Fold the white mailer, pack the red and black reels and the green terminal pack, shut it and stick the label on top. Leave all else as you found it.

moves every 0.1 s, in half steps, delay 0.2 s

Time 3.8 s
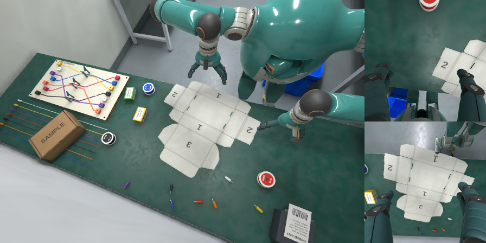C566 R509643360500600499597500476126t500425646i512574647m488574647e466605419 L579668307499600500403499523126t500575645i512426647m488426647e653619300

hold
R500508500e498510496 L500508500e499514498
R499524498502500499500e495532489 L500526500502500499500e496538493
R499540498e491556482 L500544500e496562487
R499550498e490570480 L500552500502500499500e496570487
R500546500500500500500e491568482 L498544501e497560488
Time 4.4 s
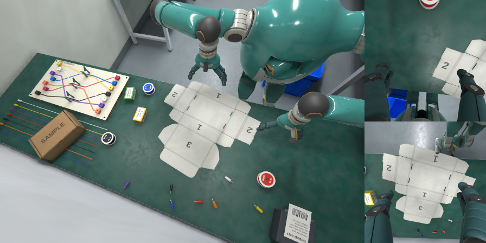C566 R509649360500600500597500476126t500425646i512574647m488574647e465612417 L579674307500600501403500523126t500575645i512426647m488426647e653627299

R500538500e493562481 L500536500e495552489
R501534502e493562481 L500532500498500501500e496552491
R501530502498500501500e494556483 L500528500e496546491
Re497542486 L500514500498500501500e495534494
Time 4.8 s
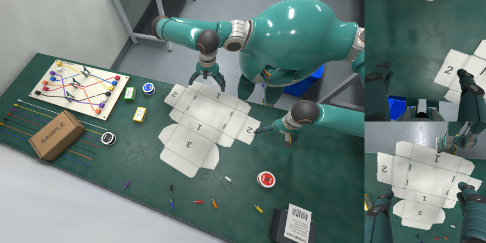C566 R509658360500600500597500476126t500425646i512574647m488574647e463626413 L579683307500600502403499523126t500575645i512426647m488426647e652639297

Le498516496
L500496500
hold
hold
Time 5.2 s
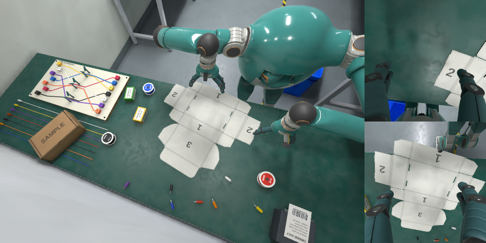C566 R509659360500600499597500476126t500425646i512574647m488574647e463632411 L579684307499600500403499523126t500575645i512426647m488426647e651643296

hold
hold
hold
hold
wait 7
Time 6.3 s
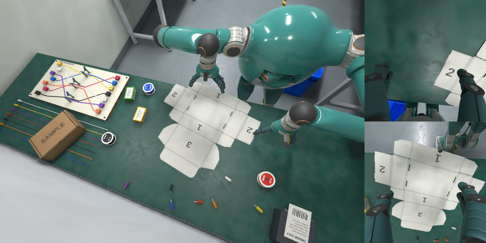C566 R509660360500600499597500476126t500425646i512574647m488574647e463632411 L579684307499600501403499523126t500575645i512426647m488426647e651643296

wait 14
B498498498
B494494493
B487488486
B480481478
B474476472
B470472467
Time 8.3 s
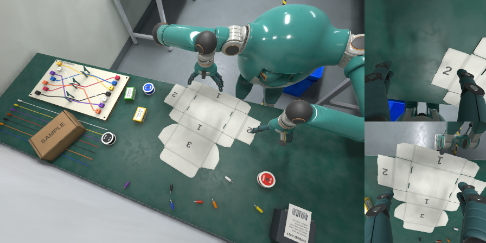C566 R505660367500600500596500473126t500425646i512574647m488574647e459631423 L573684312499600501403499526126t500575645i512426647m488426647e643643300

B466469464
B464467462
B463466460
B464466460
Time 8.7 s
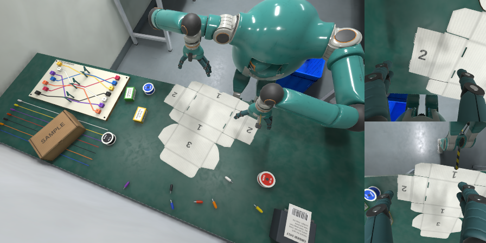C566 R492660393500600499593500464126t500425646i512574647m488574647e452632455 L554684332499600501407499536126t500575645i512426647m488426647e622643314

B466468463
B469471466
B473475470
B478480476
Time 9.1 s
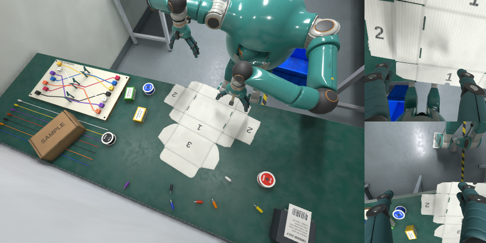C566 R480660426500600499588500453126t500425646i512574647m488574647e448632490 L535684358500600501411499546126t500575645i512426647m488426647e601643331

B484485483
B491491490
L501502497500500500500
hold
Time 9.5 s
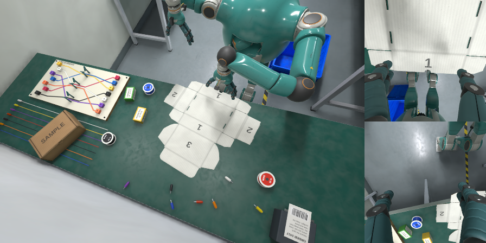C566 R476660445500600499585500447126t500425646i512574647m488574647e447632508 L526684373500600501415499552126t500575645i512426647m488426647e591643340

hold
hold
hold
R495500489496488493500t500506500i500494500m500494500 L501498488t500494500i500506500m500506500
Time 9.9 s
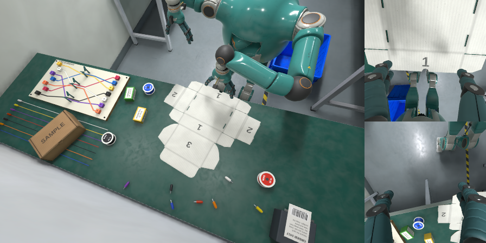C566 R476660444500600499585500447126t500425646i512574647m488574647e447632507 L526684373500600501415499552126t500575645i512426647m488426647e591643340

R490502476493474486500t500512500i500488500m500488500 L504496476501500502500t500488500i500512500m500512500e519484493
R485504461488460479500i500489500m500489500 L505494464502500504500t500488500i500512500m500512500e531472490
R483506451481450476500t500510499i500490499m500490499 L506490457502500504500t500490500i500511500m500511500
R481508443477444476500t500507500i500489500m500489500 L507490454502500504500t500493500i500511500m500511500
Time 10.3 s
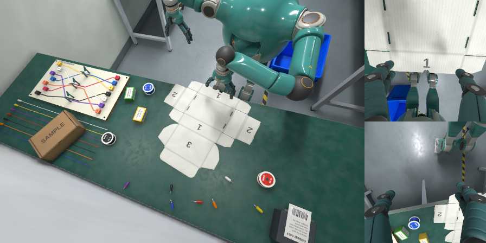C566 R474660441507600496591492459115t500433646i512565647m488565647e447633507 L526684370499600501415498552115t500567646i512435647m488435647e594640338

R481510438475442477500t500506500i500489500m500489500 L505492455502500504500t500495500i500511500m500511500
R485512436474440479500t500505500i500488500m500488500 L505492455502500504500t500495500i500511500m500511500
R488514435472440483500t500506499i500489498m500489498 L507490454502500504500t500494499i500511498m500511498
R490516434469442486500t500507500i500489494m500489494e532386471 L507490454502500504500t500493500i500511494m500511494
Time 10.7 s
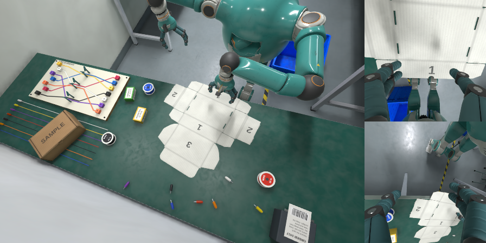C566 R471662428528595488596471501093t500442646i512553647m488553647e447629506 L527682360496600503415495552093t500558646i512448647m488448647e600639337

R490516434468444489500t500508500i500488488m500488488e538384450 L508492456502500504500t500492500i500512489m500512489
R492518428469444491500t500509499i500487486m500487486e530414425 L508492456502500504500t500491499i500513486m500513486
R496520424468442493500t500509495i500489489m500489489 L505492455502500504500t500491495i500511489m500511489
R503520423465440497500t500509492i500489495m500489495 L505492455502500504500t500491492i500510494m500510494
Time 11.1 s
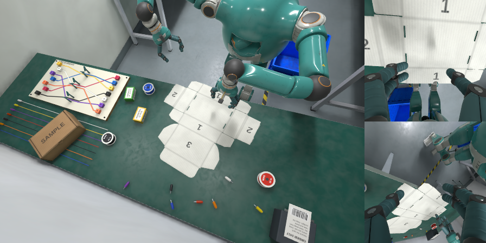C566 R468665414543589484582468547069t500450646i512537639m488537639e454606495 L528680351493600504415492552070t500550646i512463639m488463639e605639336

R507520423464440500500t500510488i500492498m500492498 L505490455502500504500t500491489i500508498m500508498
R507520423466442503500t500512488 L507490454t500488488
R509520422467442505500t500510492 L507490454502500504500t500489491
R511520426468442507500t500508496e502526421 L505492455502500504500t500492495
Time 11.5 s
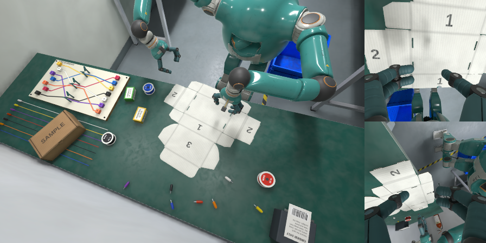C566 R469669397552584485552483584045t500463636i512525631m488525631e456603474 L529678341491599506415489552046t500537636i512474631m488474631e607639335

R512520429467444510500t500506499e496540433 L506492457502500504500t500494499
R508514447476458510500t500499502e499532452 L504494467t500501503
R504508467486474507500t500503500e502520468 L504496480501500502500t500496500
R502504477489482505500e500516482 L503496488t500497499
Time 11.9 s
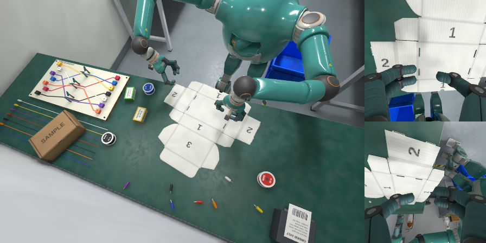C566 R472674381553584488513506599033t500473630i512523631m488523631e457609459 L531676331488599507416486552033t500527630i512477631m488477631e609638335

R502506481490482507500e491530486 L503496488
R501504479490482507500e485544487 L500496487
R501504479489484505500e480558492 L500498487501500502500
R497502484491488504500e484552494 L501498479
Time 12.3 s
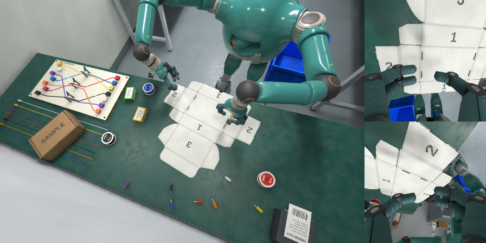C566 R472675376551585489497514599031t500475630i512523631m488523631e455616455 L531675328488599508416485552031t500524629i512477631m488477631e609638335

Re491530495 L506494466501500502500
L504492467502500504500
L503496483
hold
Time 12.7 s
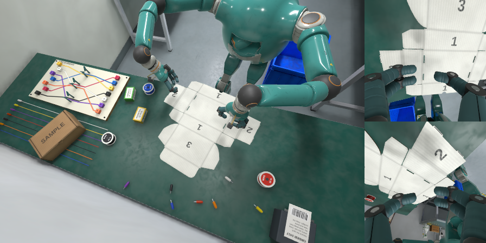C566 R472675373550586489490519598031t500475630i512523631m488523631e453623454 L531674323486599509416484552031t500524629i512477631m488477631e609637335

R500500500
hold
hold
R500486518497494504500 L502498490
R499472538496488506500 L503496479
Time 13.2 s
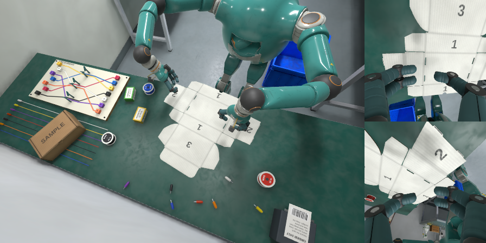C566 R472675373550586489490519598031t500475630i512523631m488523631e453623455 L532674321485598509416483552031t500524629i512477631m488477631e610637335

R498458555495484507500 L504494471501500502500
R498450565494482510500 L506494466
R498446570492480511500 L506494462502500504500
R498448570494480510500 L505494464
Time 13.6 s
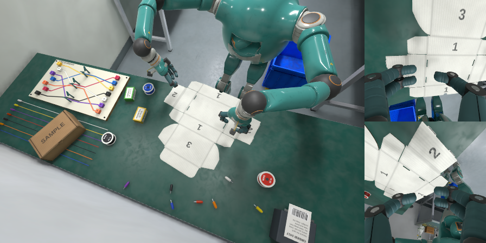C566 R472669382546588490480521596031t500475630i512523631m488523631e451618465 L532673317485598510416482552031t500524629i512477631m488477631e609637335

R499458556495484507500 L503494470501500502500
R500470540498488505500 L503496479
R500484522499492503500 L501498488
hold
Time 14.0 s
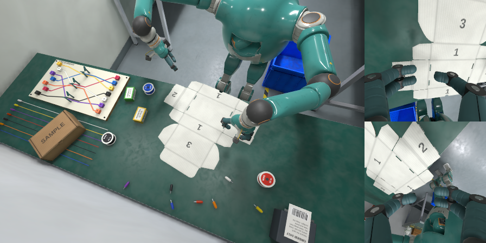C566 R471659396541591491467524591031t500475630i512523631m488523631e450615476 L533671310483598511417480551031t500524629i512477631m488477631e607636335

hold
hold
hold
hold
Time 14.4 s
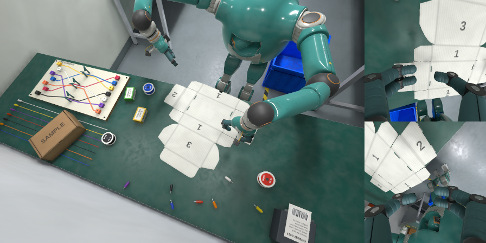C566 R471657398541591491464524590031t500475630i512523631m488523631e450615477 L533671309483598511417480551031t500524629i512477631m488477631e607636336

R501502497
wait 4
R498498501
R496496502500502500500
R495496503
